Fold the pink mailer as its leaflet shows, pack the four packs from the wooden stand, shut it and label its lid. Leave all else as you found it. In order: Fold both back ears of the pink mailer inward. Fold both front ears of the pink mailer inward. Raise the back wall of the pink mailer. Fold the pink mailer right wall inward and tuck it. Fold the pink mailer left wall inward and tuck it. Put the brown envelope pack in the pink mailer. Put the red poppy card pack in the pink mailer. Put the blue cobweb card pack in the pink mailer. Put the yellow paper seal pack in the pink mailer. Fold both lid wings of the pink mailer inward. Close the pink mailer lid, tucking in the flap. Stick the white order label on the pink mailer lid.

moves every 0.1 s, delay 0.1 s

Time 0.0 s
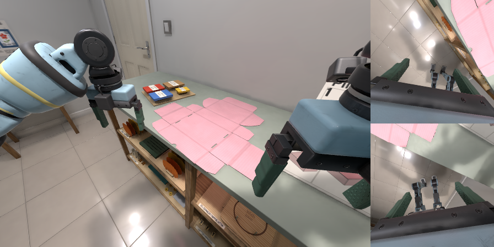C537 R540547270501600500599499488110e608528269 L451566330500600499599500488110e394543290

hold
B500501499
B502503497
B503506495
B505510492
B506513489
B508516486
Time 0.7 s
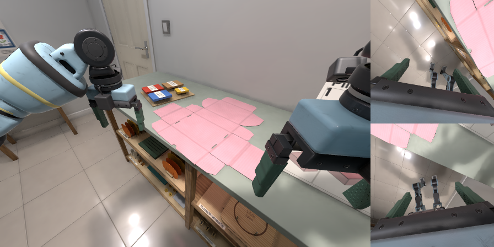C537 R540547270501600500599499488110e608528269 L451566330500600499599500488110e394543290

B510519484
B511522481
B512524479
B513527477
B515529476
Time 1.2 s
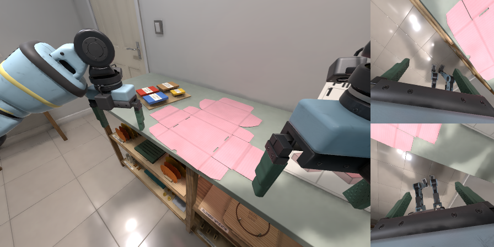C537 R540547270501600500599499488110e608528269 L451566330500600499599500488110e394543290

B516531474
B517533472
B518534470
B519536469
B519537468
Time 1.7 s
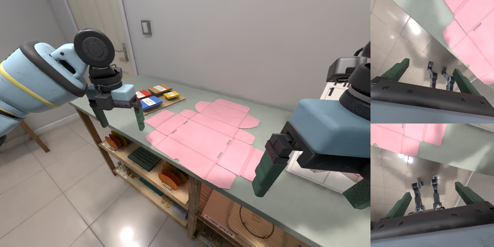C537 R540547270501600500599499488110e608528269 L451566330500600499599500488110e394543291

B519538467
B520538467
B520538467
B520538467
B520539466
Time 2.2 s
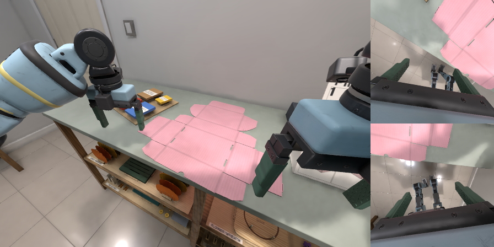C537 R540547270501600500599499488110e608528269 L451566330500600499599500488110e394543291

B520539467
B520537468
B519536469
B518535469
B517534471
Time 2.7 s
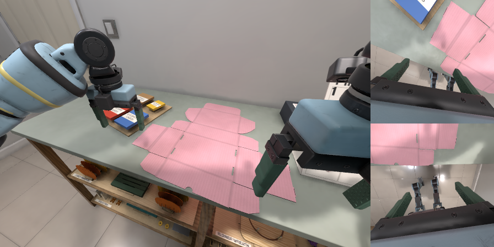C537 R540547270501600500599499488110e608528269 L451566330500600499599500488110e394543290

B517532472
B516530474
B514528476
B513526478
B511523480
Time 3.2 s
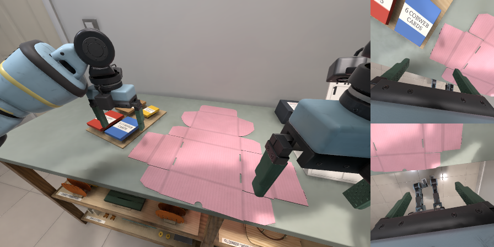C537 R540547270501600500599499488110e608528269 L451566330500600499599500488110e394543290

B510520483
B509518485
B508515487
B506512490
B504508493
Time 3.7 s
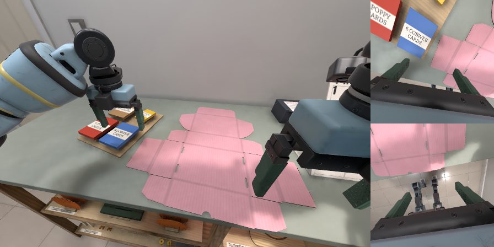C537 R540547270501600500599499488110e608528269 L451566330500600499599500488110e394543290

B502505496
hold
hold
hold
hold
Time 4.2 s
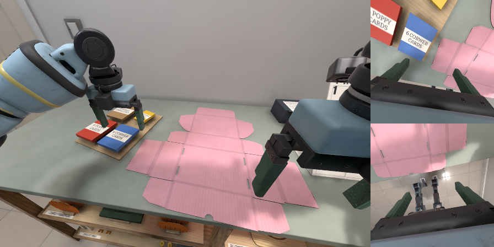C537 R540547270501600500599499488110e608528269 L451566330500600499599500488110e394543290

hold
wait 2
R499500499499501501500
R498501498498502502500
R497501497498502504500
R496501496497503505500e506499495
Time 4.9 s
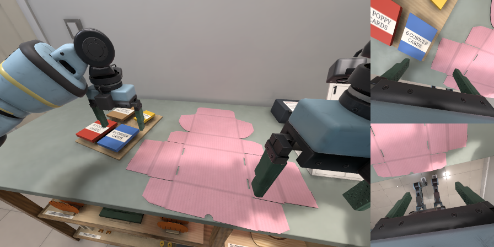C537 R540547269499600498599500487110e609528269 L451566330500600499599500488110e394543290

R495501496496504506500e506498494
R494500495495505507500e507502495
R492500494494505508500e509502494
R491499493493506509500e511501492
R491499493492508510500e510501491
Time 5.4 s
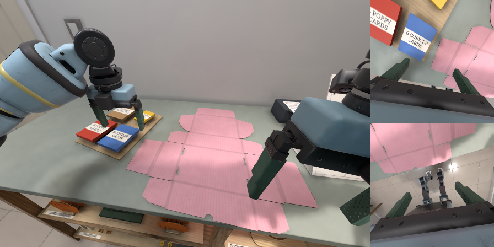C537 R537548267487599491597511479110e612529266 L451566330500600499599500488110e394543290

R489496493491509511500e511502491
R488494493490510513500e511503490
R487493494489511514500e514505488
R487490495488512515500e515506487
R487486496488514516500e514503485
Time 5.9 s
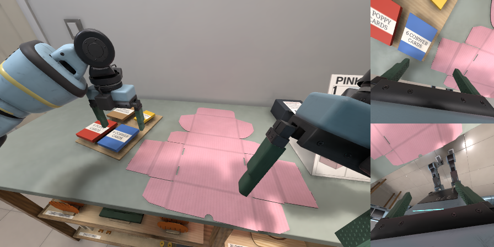C537 R531545263464591478588525459110e618530261 L451566330500600499599500488110e394543290

R487483494485513516500e514503485
R487478489481510516500e512504487
R488472487479508518500e511502486
R489468490477509518500e513504485
R491463495476510519500e511504486
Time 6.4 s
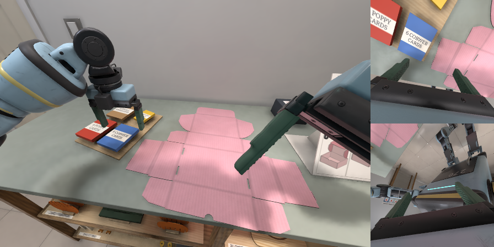C537 R523534258434566464567531432110e626531253 L451566330500600499599500488110e394543290

R493460501475512519500e512506485
R497457507473513520500e512505483 Le500498500
R501456514472514520500e513505481
R505455522471516520500e511504481
R510456530470517520500e511505481
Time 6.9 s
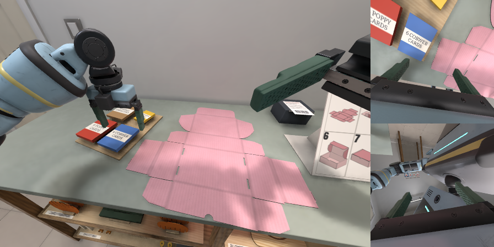C537 R521513260409518462540510409110e632534245 L451566330500600499599500488110e394542290

R517459538469518520500e510506481
R524463544468518520500e510505479
R530471549467519520500e509505478
R536478553466519519500e509506479
R542486555465519519500e508506478
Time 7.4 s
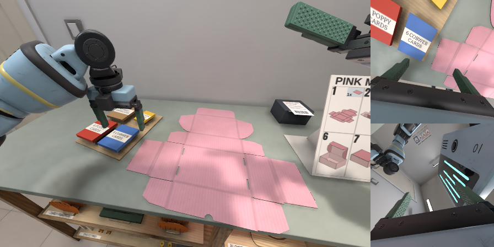C537 R531492281404471500512463408110e637536234 L451566330500600499599500488110e394542290

R542494551466516519500e506504481
R539501547466513518500e505504485
R535507544465510517500e503502490
R525512543462508517500e500499498
R513516542460506517500
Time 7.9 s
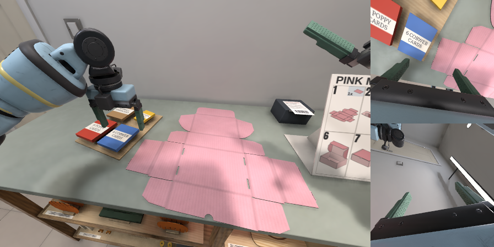C537 R552490309423459549511416448110e641537225 L451566330500600499599500488110e394542290

R506521540459504518500e495496514
R505525536458505518500e495494514
R505528529459506518500e494496515
R503531523460507518500e494497515
R503535518461509517500e494496514
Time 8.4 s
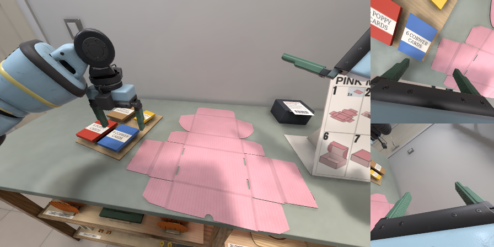C537 R556502329439488578540410517110e638535232 L451566330500600499599500488110e394542290

R502535512462509516500e493492513
R501536506463510515500
R501536501464512514500
R500534495465512512500
R501533491466513510500
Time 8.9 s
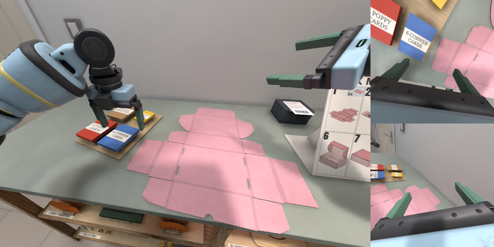C537 R557521334452531582569455557110e635532239 L451566330500600499599500488110e394542290

R501531487468514508500
R501529483470514507500
R502526480472514505500
R503523478473514503500e493497511
R503519477475514501500
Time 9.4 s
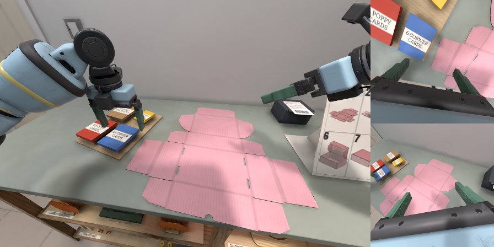C537 R558538326464569563587500550110e632529244 L451566330500600499599500488110e394542290

R503517477476513500500
R504514476478513499500
R505511476480513498500
R505508477482512497500e494497508
R505506478484511496500e494498508
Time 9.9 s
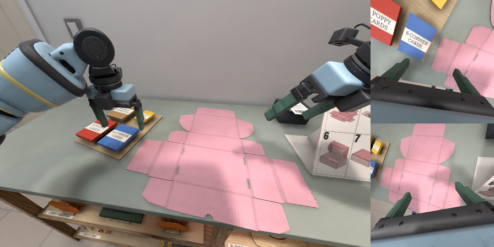C537 R561546313478590536596515522110e628526248 L451566330500600499599500488110e394542290

R506505479485510495500e495497506
R506503481486509495500e495497506
R506501483488508495500e496498505
R505500484490507496500e496497504
R505499486492506496500e497498503
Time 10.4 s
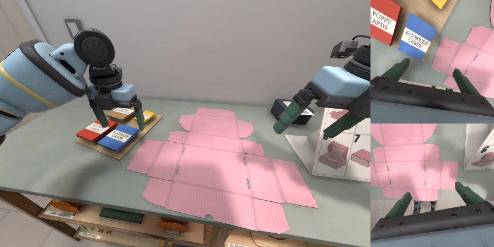C537 R564548302490599514600510500110e625525252 L451566330500600499599500488110e394542290

R504499488493505496500
R504499490494504496500
R503499493495504497500
R502499495496503497500
R501499496
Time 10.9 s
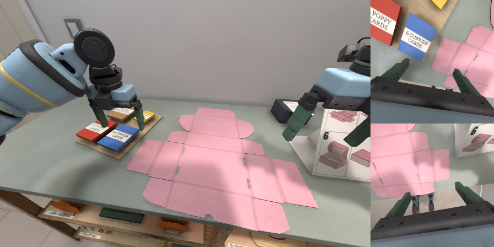C537 R566547296498600502599502490110e624523253 L451566330500600499599500488110e394542290

R501500498
hold
hold
R500500500
hold
R501505505500501500478 L504502503500500500478
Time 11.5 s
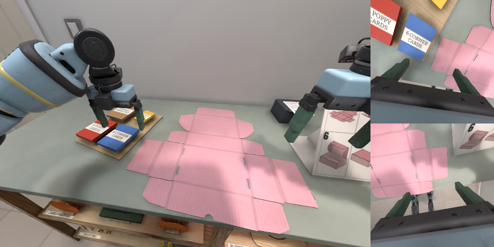C537 R567547295500600500599500489110e624523253 L451566330500600499599500488110e394542290

R505517517500502500500e500498499 L513508510500501500500e508494504
R509527527499502500460e499496499 L521514516500502500460e514487506
R511530531500502500470e498503504 L524515519500502500472e518485508
R510531531500502500463e497510508 L525514519501502500464e521489509
R510532531500503500500 L524514519501503500500e522497509
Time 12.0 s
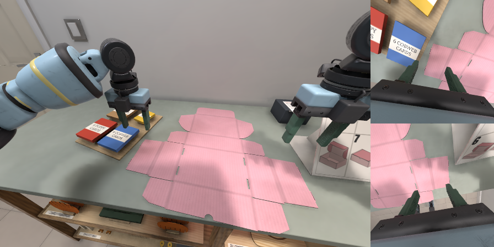C537 R570559307500600499599500485060e623523254 L460572337500600499599500485060e399538293

R510532531501503500469 L524515518501503500470e525502510
R509531531501502500500 L524515518501502500500
R509530531501502500470 L524514518501502500470
R509532531500503500500 L524515519500502500500
R509527526 L520513516500502500500
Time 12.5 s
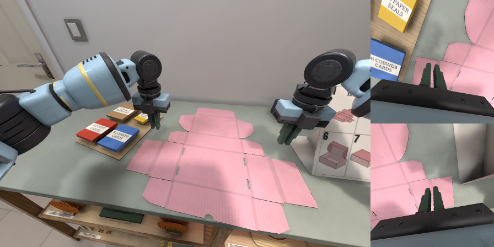C537 R575576323500600499598500481000e620530260 L473580347500600500598500481001e414539298

R505515514 L511507508
hold
hold
hold
R497521502 L501520500
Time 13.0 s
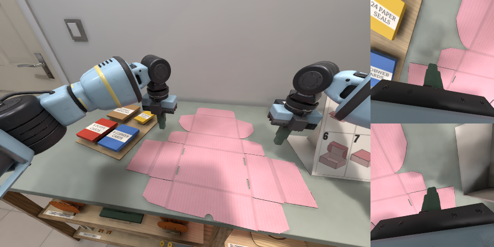C537 R577581329500600499598500479000e617534263 L477583350500600500598500479000e421540300

R494539503500500499500 L502538500
R495535502e497513505 L501534500500500501500
R497518501500500498500e498503502 L501516500501500502500e501504500
R499509499500500498500 L501508499501500502500
R499508499500500498500 L501507500
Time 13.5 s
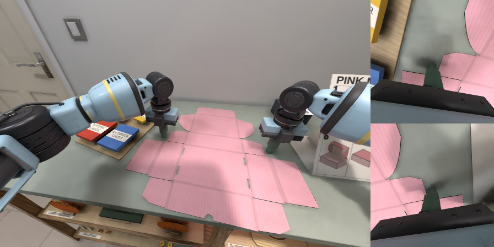C537 R575594329502600499598498479000e616539265 L478595350498600500598502480000e420546300

L500507500500500501500
R500505501
hold
hold
R496504501 L504504500
R493503502 L507503499
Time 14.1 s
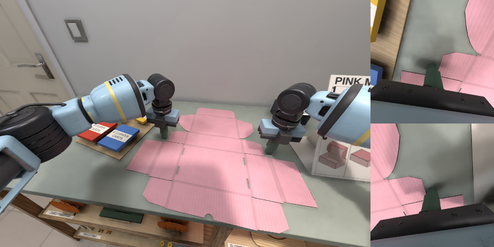C537 R575595330503600499598497479000e616539266 L478596350497600501598503480000e421546301

R489502503 L511503498
R489501503 L511501498
R493498502 L508498499
R494494502 L508494498
R493488501 L509489498
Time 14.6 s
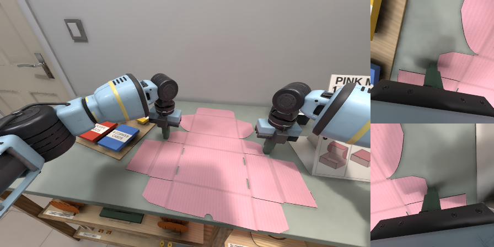C537 R573595330505600498598495479000e614539267 L480596350495600501598505480000e423546301

R491484501 L510485497
R489483502 L512484496
R488484502 L512484496
R485485503 L515485496
R485488503 L516488496
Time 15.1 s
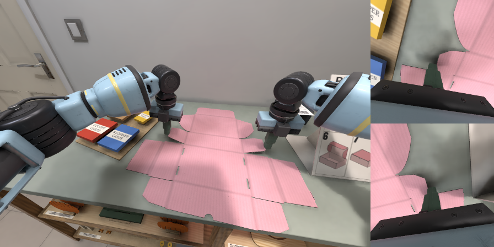C537 R571587330505600499598495479000e613536268 L482588349495600501598505480000e425542301

R488495502 L512495497
hold
L506504498
hold
R497504500501500502500 L504505499500501498500
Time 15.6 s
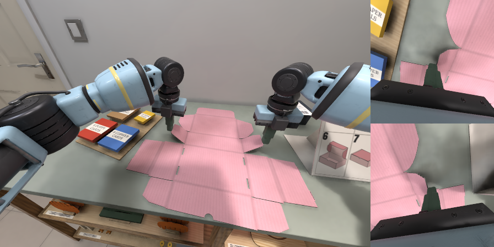C537 R568583331505600499598495479000e611534269 L484584349495600501598505480000e427540301

R505506499505500506500 L496507500502501492500
R514509497510499510500e531508475 L487509502505501486500e459511494
R517516496513500511500e535513469 L484516503507500484500e452516490
R514521497513501510500e530517470 L487521502507499485500
R505521499512501510500e522518476 L495521501506499486500
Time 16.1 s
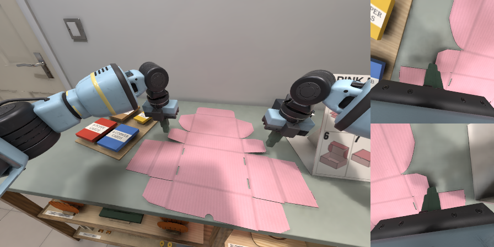C537 R573587330493599512597509479000e621537260 L480588349511599508597491480000e413544299

R499515501511501510500e516513481 L502515501506498487500
R493507502510502511500 L508507499505498486500
R488500502509502512500 L511500497503498485500
R487492502508501513500 L513493497502499485500
R486486503506501513500 L514486497501499486500
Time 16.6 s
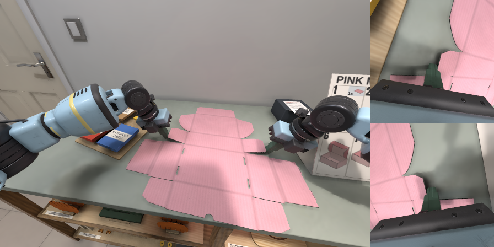C537 R571593330475592531593532480000e630544250 L481593349536592519593468481000e401554293

R482484503504500512500 L519483495499500488500
R479485504501499510500 L521485495496501491500
R478484505496498506500 L522485495494503495500
R476486506492496503500 L524486495492505499500
R474489506491494503500 L527489495490506502500e532488513
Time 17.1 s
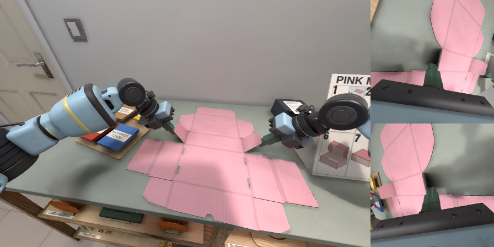C537 R562584332458584534585550482000e630545250 L490585347552584515585450483000e402555294

R472494506490494503500 L528494494490506503500e534489512
R471500506490494502500 L529500493491506502500e534494510
R471508506491495502500 L528508494491505502500
R475515505494496502500 L525514495493504501500
R480519504496497501500 L521518496496502501500
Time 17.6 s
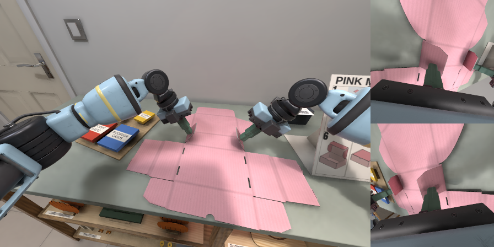C537 R548583335452587514585550482000e618544264 L505584344550587494585450482000e420552300

R486518503 L514518497
R491515502e495503504 L508515498500500500500
R496511501 L504512499
R498507501 L502508500
hold
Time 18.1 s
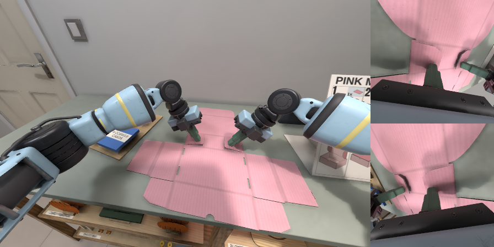C537 R541591336451587510585550482000e613547268 L512592343549587490585450482000e426556300

R500503500
hold
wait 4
R505475499499500497500 L495476501500500503500
R512449496498500493500 L488450501501500507500
R522445486497500488500 L474445496503500512500e495458502
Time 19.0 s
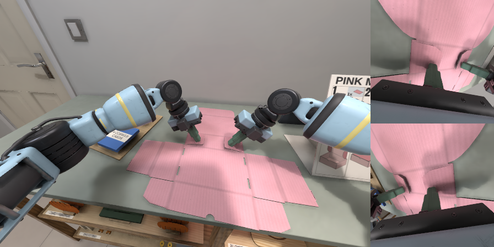C537 R541588336452587509586548482000e612546268 L511589342547588490586452482000e427554300

R530461473496500484500e509466490 L461461488503500516500
R530482458497500485500e520477479 L455482474503500515500
R525498445497500487500e528489471 L454499460503500513500
R523507437497500488500e530496467 L452508452502500512500
R522508434497500489500e528496465 L452508449502500511500
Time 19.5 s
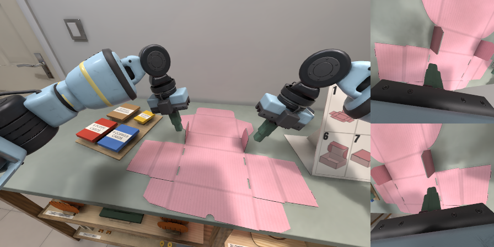C537 R555572319475597505595525480000e620532260 L492573332525597495595475480000e414540299

R521510436497500489500 L454511450501500511500
R518512440497500489500 L459513453501500511500
R512517449497500490500 L468518458501500511500
R506520459497500491500 L477521464501500510500
R502515475 L487515478500500506500
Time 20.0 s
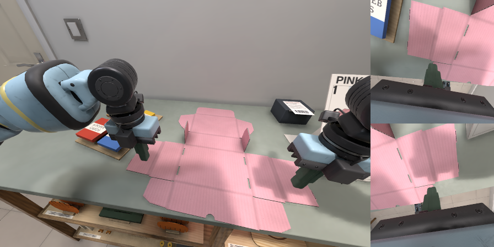C537 R565577287495600502598505479000e632532244 L470578307505600500598495480000e394540291

R501506491499500498500
R500501499
hold
R500502500 L500503500
R502518499 L502519499
